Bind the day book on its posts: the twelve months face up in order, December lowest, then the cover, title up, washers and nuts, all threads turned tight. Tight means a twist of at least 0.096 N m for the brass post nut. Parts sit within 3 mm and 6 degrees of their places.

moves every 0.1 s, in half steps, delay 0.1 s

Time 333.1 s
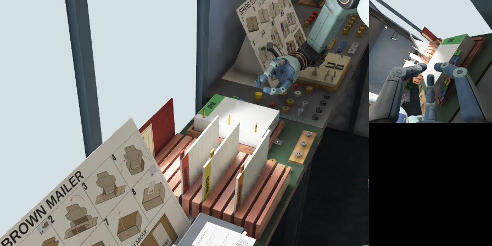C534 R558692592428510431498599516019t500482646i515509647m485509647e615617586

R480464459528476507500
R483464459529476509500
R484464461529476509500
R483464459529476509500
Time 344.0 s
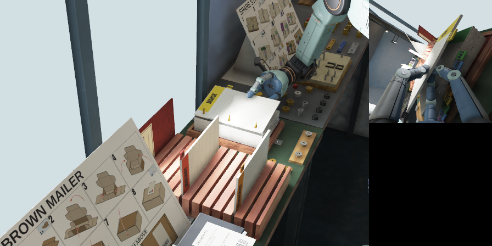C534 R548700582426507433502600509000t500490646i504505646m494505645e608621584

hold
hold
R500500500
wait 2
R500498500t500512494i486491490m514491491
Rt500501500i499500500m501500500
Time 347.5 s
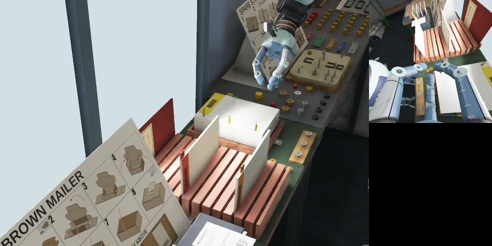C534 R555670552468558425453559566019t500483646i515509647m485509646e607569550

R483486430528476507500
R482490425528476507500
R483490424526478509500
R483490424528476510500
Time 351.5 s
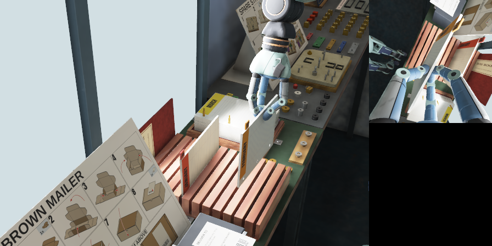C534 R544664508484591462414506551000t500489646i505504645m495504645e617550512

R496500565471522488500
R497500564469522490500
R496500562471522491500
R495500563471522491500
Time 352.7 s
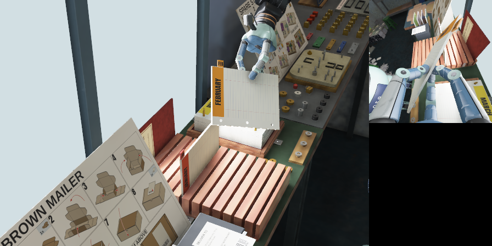C534 R541662549469553421453564561000t500489646i505504645m495504645e601570547

R499506559471524491500
R501514555471524491500
R504520550469522490500
R506528546469522490500
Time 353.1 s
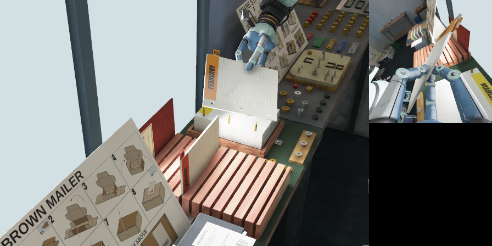C534 R541664562459537417468580551000t500489646i505504646m495504645e601581559

R507536542471524491500
R512544538471524491500
R514550533471522491500
R515556532468522491500
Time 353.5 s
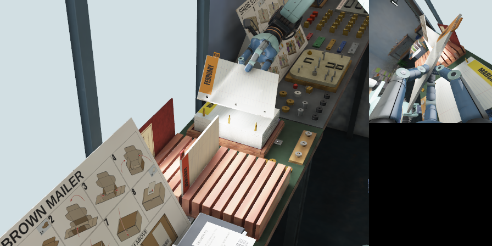C534 R543672571447521418482592536000t500489646i505504645m495504645e602593569

R515558529471522491500
R515560526471522491500
R517558525471522491500
R516552524476520491500
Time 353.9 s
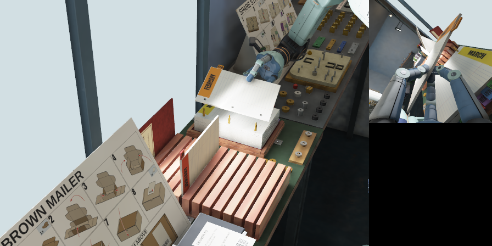C534 R546684578435507425493599515000t500489646i505504646m495504645e605607578

R512542519481516493500
R506528513485512495500
R504518507492508497500
R503508503
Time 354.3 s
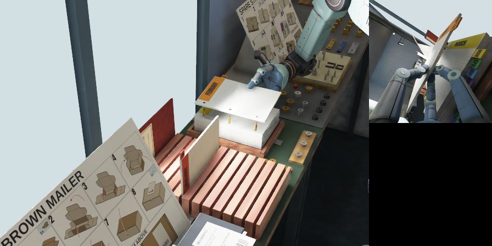C534 R548692582427500432498600502000t500489646i505504646m495504645e607618583

R500502500499500499500
R500500500
hold
hold
R500506500499502501500
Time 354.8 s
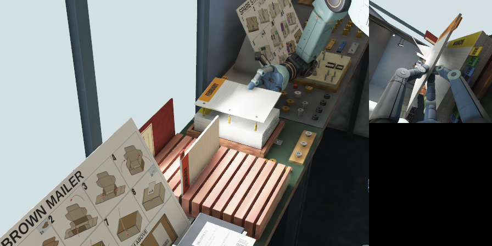C534 R548693582427500432499600501000t500489646i505504646m495504645e608619583

R500512500
R501512499499500501500
R501510499499500501500
R500512500
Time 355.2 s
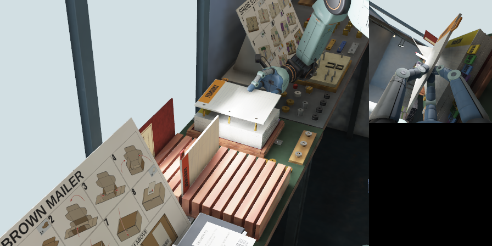C534 R548695582426499433499600500000t500489646i505504646m495504645e608621584

R500514500
R500514500
R500512500
R499508501503500500500
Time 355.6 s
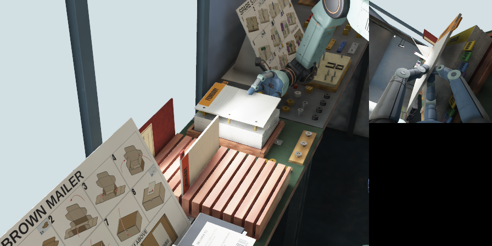C534 R548698582426498433498600499000t500489646i505504646m495504645e608623584

R499504501504500499500
R499502499504500499500
R500502497504500499500
R500502497506500498500
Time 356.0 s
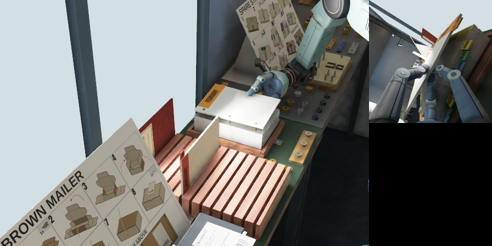C534 R548699582426500433499600502000t500489646i505504645m495504645e608623584

R501502499506502498500
R503500500504502499500i474484477
R501500501504500499500
R499500501504500499500
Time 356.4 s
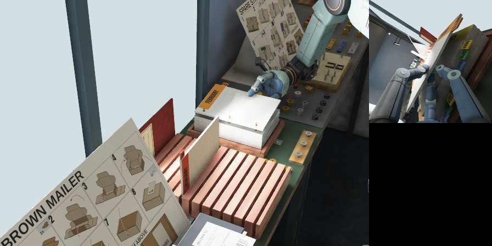C534 R548699582426504433501600505000t500489646i505504646m495504645e608621584

R499500501504500499500
R497500500506500498500
hold
R497500497504500499500
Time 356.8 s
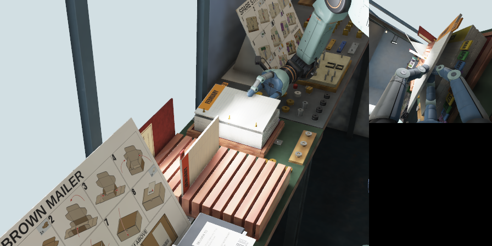C534 R548699582426508434503600509000t500489646i505504646m495504645e608619583

R499500496504500499500
R500500497
R501500499501500499500
hold
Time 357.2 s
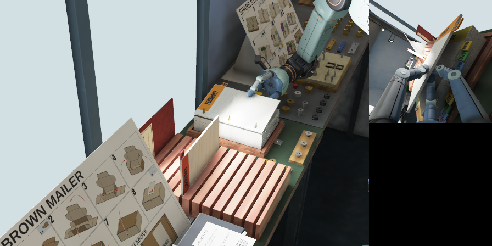C534 R548699582426510434504599512000t500489646i505504646m495504645e608617583

hold
R500498500t500518490i480487484m520488485
R500496500t500506497i493495496m507496496
R500496500t500499500i501500500m499500500
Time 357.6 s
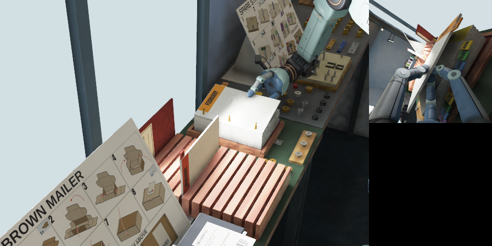C534 R548699582426511434504599512000t500489646i505504646m495504645e608617583

Rt500497500i502501500m497501500
Rt500496500i504502500m496502500
R501500501t500494500i507504500m494503501
R509500510t500495500i507503500m494503501
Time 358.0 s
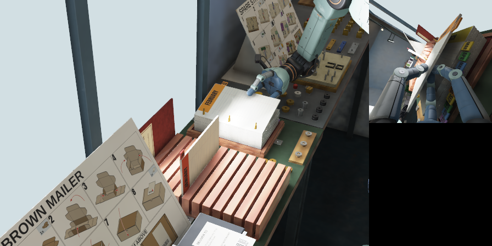C534 R548698582426511434504599512007t500485647i507506646m492506645e608616583

R517498519t500499500m495502501
R524496527
R528496531
R529490533i501500500m499500500
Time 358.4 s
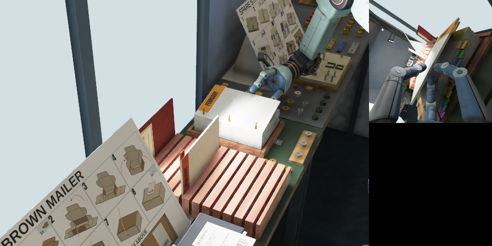C534 R551698586426511434504599512018t500482647i514509646m486509646e610617584

R528482531500498500500
R523468520507494502500
R514456507514488504500
R497456487519482507500
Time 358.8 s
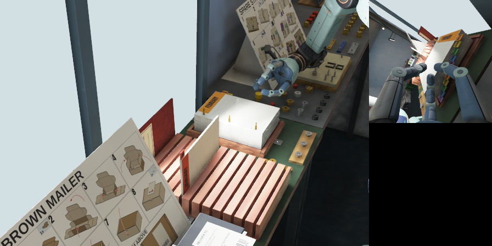C534 R557694592427512433503599514018t500483647i515509646m485509646e615616585

R482464471526478509500
R475468463529476509500
R475468463526476509500
R475468463526476509500
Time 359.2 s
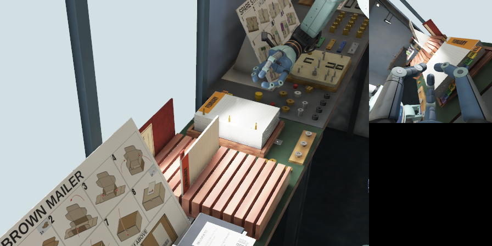C534 R555685586437522425494594532018t500483647i515509646m485509646e611605580

R474468464529476509500
R475468463529476509500
R475468463526476509500
R474468462526476509500
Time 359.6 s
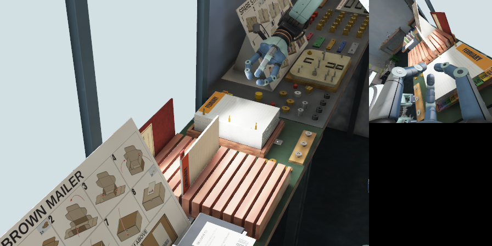C534 R550679578449535421481585550018t500483647i515509646m485509646e606595573

R474470459529476509500
R473472457528476507500
R472476453526476509500
R469478450528476510500
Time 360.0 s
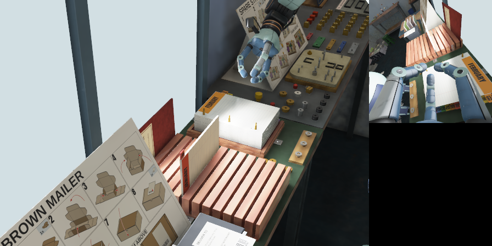C534 R544673569461548422466571561018t500483647i515509646m485509646e602584563

R468480448529478509500
R467482444528478507500
R465484440526476509500
R464488438526476509500
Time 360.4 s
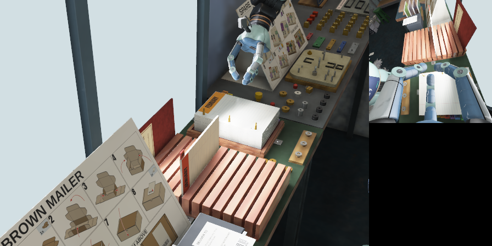C534 R538669557470563428450554568018t500483647i515509646m485509646e599575551

R463490437529476509500
R463490437529476509500
R464490435526478509500
R463492434526478509500
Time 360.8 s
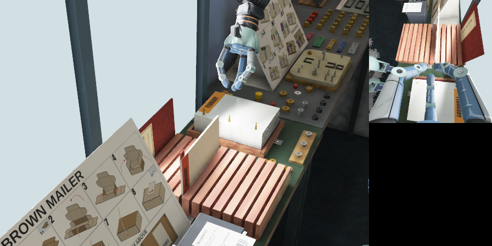C534 R530667543478576438434536566018t500483647i515509646m485509646e597568539

R462492435529476509500
R463492434529476509500
R462496432526478509500
R462512430526478509500
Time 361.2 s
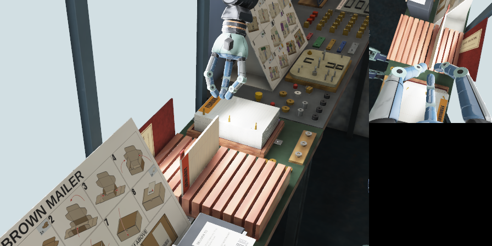C534 R522665529483586452421517559018t500483647i515509646m485509646e596563527

R463528431524480509500
R468538440519484507500
R477538453512488505500
R485528468508492503500
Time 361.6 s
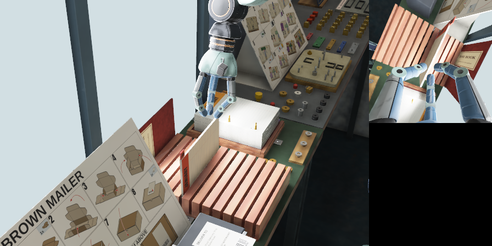C534 R514671515484593466413503549018t500483647i515509646m485509646e592563519

R491518481
R495508491501500501500
hold
R500500500
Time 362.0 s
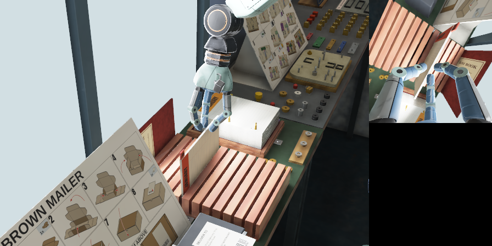C534 R511675510484594469411500545018t500483647i515509646m485509646e589564517

hold
R499502501
R494510502
R490520506
R491528505
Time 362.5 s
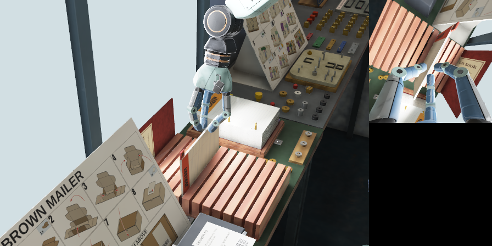C534 R511676510484594469411499545018t500483647i515509646m485509646e589565517

R494532502t500505500i497498500m504497500
R499528501
R499522501t500505500i496498500
R500514500t500505500i496498500m504498500
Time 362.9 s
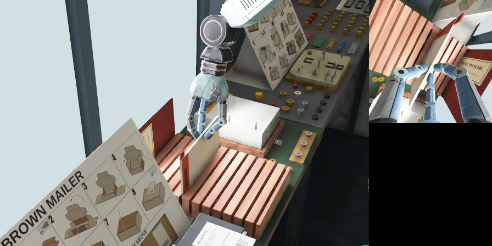C534 R509682511484594469411500545013t500486647i513508646m487507647e585568518

Rt500500499i496498500m504498500
R500502500t500500499i496497500m502499500
Ri496497500m499500500
Ri496497500
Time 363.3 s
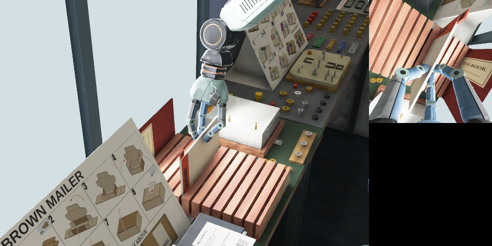C534 R509684511484594469411499546007t500487647i509506647m491506647e584569518

Ri495496500
R500498500t500506497i493495495m508495496
R501486501t500515492i482489486m520488487
R502470506t500523486i474484476m528484478
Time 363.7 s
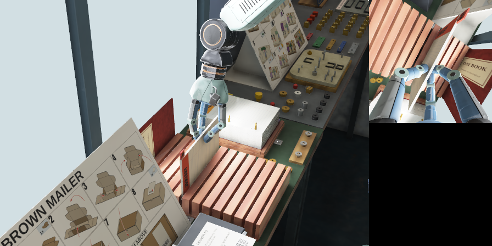C534 R509684511484594469411499546005t500487646i506505647m491506646e584569518

R505452509t500523486i474484476m527484477
R508438515m526485478
R517432531499500499500
R524434548493504498500
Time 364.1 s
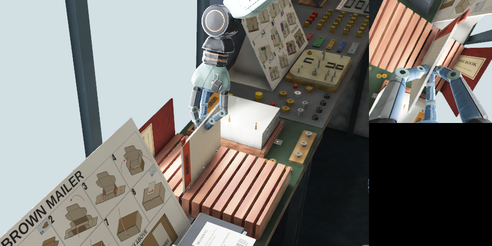C534 R510674513483594469411499546000t500489645i504504645m494504645e589565518

R526460554483512493500
R528488553474520491500
R527504551469522490500
R527508551469522490500
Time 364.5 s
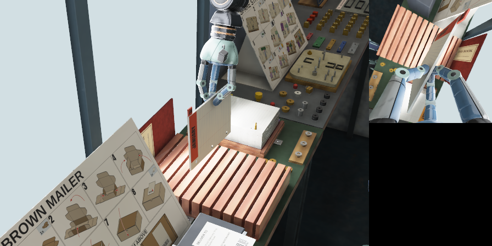C534 R516665524484590459415509553000t500489645i504504645m494504645e595562523

R527510548469522490500
R527510548471522491500
R527510548471522491500
R527508548469522490500
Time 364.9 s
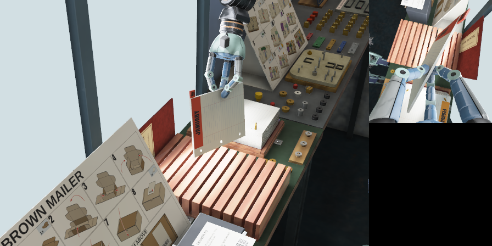C534 R522667534482580443426528562000t500489645i504504645m494504645e594567533

R527508548469522490500
R525510547471522491500
R525510547471522491500
R528510547469522490500
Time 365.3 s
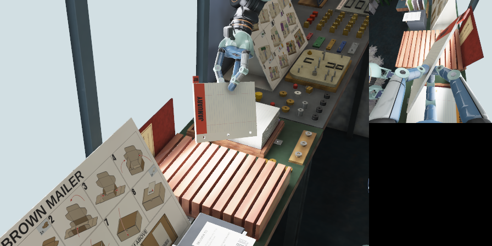C534 R528668546475565428442550564000t500489645i504504645m494504645e594575547

R528510547469522490500
R527510546469522490500
R527512546471522491500
R526514544471522491500
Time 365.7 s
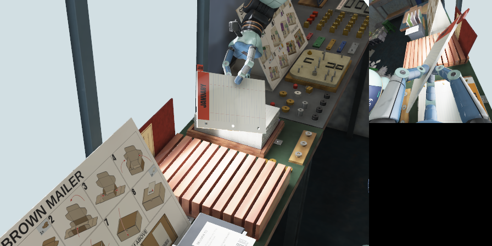C534 R534670555468551420455566560000t500489645i504504645m494504645e595581555

R524516543469522490500
R524520540469522490500
R523524538469522490500
R520528535471522491500
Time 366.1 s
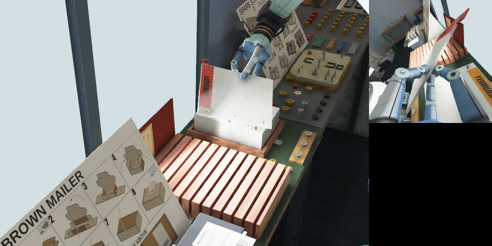C534 R539673565457535417470582549000t500489645i504504645m494504645e598590565

R519534534471522491500
R519538531471522491500
R518540529469522490500
R517540528469522490500
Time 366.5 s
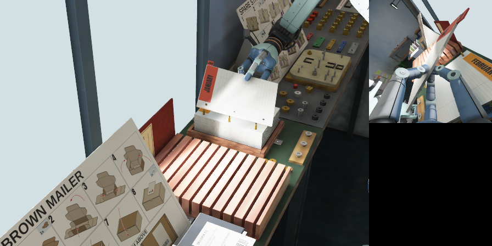C534 R543679572445519419483593533000t500489645i504504645m494504645e602601574

R515542526471522491500
R515540526472522493500
R514534522475520493500
R512528519479516492500
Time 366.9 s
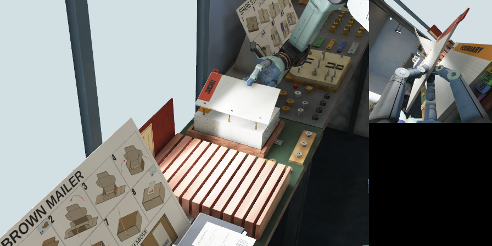C534 R546688579433506426494599513000t500489645i504504645m494504645e605613580

R506520513485510495500
R505514509492508497500
hold
hold
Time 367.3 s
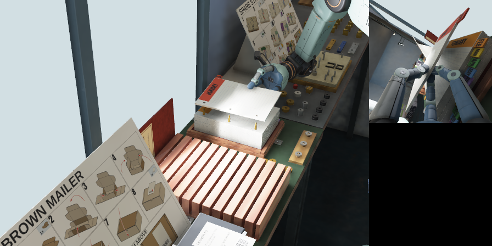C534 R548693582427500432499600501000t500489645i504504645m494504645e608618583

hold
R500506500499500501500
R500512500500498503500
R500514500
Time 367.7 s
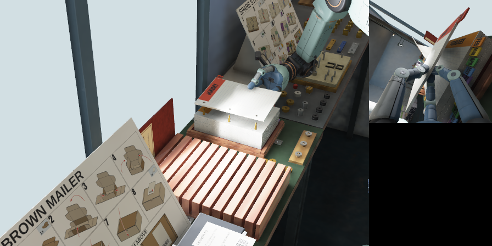C534 R548693582426500432499600501000t500489645i504504645m494504645e608619583

R500510500
R500512500500500503500
R500514500501500501500
R500510500503500497500
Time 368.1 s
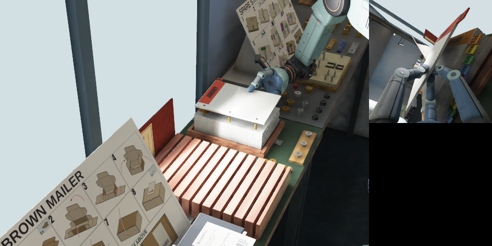C534 R548696582427499432497600501000t500489645i504504645m494504645e608622584

R500504500506500498500
R499500501507500496500
R499500501507500496500
R499500499506500498500
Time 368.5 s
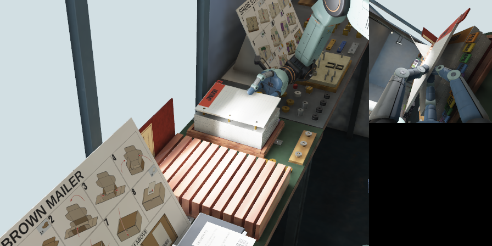C534 R548697583427503432499600505000t500489645i504504645m494504645e608621584

R500500497504500499500
R500498497503500497500
R501498499503500497500
R503500500
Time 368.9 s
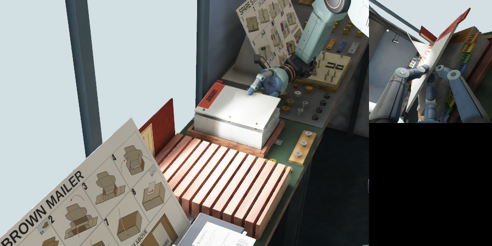C534 R548697582427507432501600509000t500489645i504504645m494504645e607619583

R501500501503500500500
R500500503504500499500
hold
R499500501501500499500
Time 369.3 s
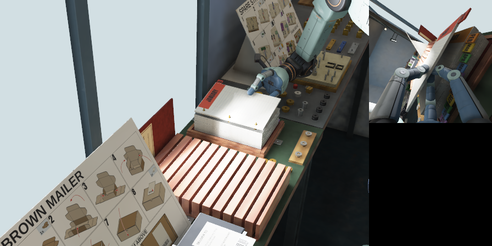C534 R548698582427509432502599511000t500489645i504504645m494504645e608618583

R497498500503500497500
hold
R500500497503500500500
hold
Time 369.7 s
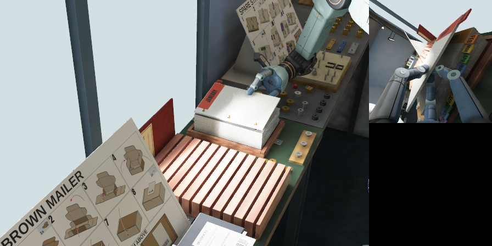C534 R548697582427511432503599513000t500489645i504504645m494504645e608616582

R500500500
hold
hold
R500498500t500511494i486491490m514492491
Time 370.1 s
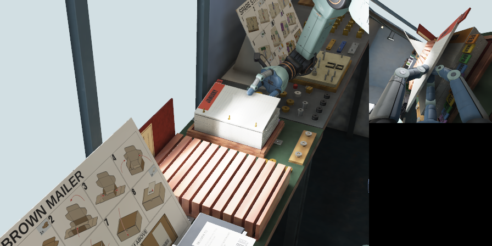C534 R548697582427512432503599514000t500489645i504504645m494504645e608616582

R500496500t500501500i499500500m501500500
Rt500498500i502501500m498501500
Rt500496500i503502500m497502500
R500500500t500495500i507504500m495503500
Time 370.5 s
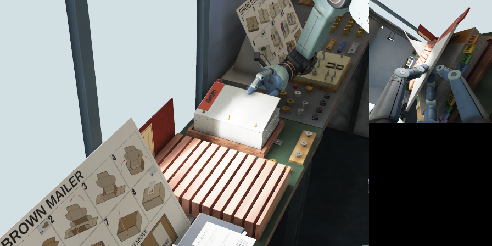C534 R548697582427512432503599514004t500487646i506505646m493505646e608615582

R501500501t500494500i508503500m494503501
R509498510t500498500
R517498519m496501501
R524498527
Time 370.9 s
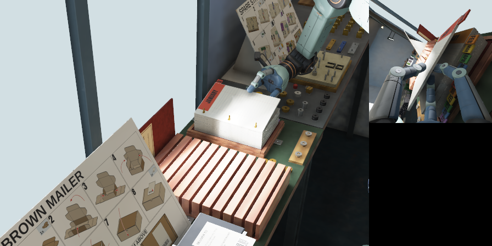C534 R548697583427512432503599514017t500481646i513508646m487508646e608616583

R529496530
R531490532
R526482530
R518468524506494500500
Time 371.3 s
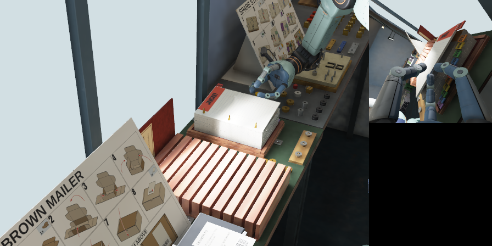C534 R554696589427512433503599514018t500482646i514509646m485508647e613617585

R505458514514488504500
R483460496519484507500
R463466479525480507500
R455470473526476509500
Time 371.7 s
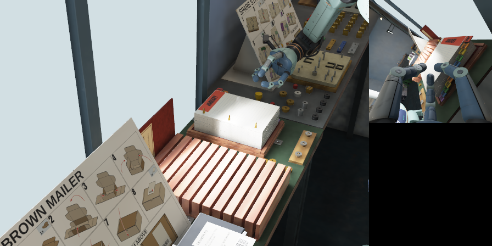C534 R555688592432516428499597523018t500482646i514509646m485508647e613611583

R453470474528476510500
R455470476528478510500
R456468475528476507500
R455470473528476507500
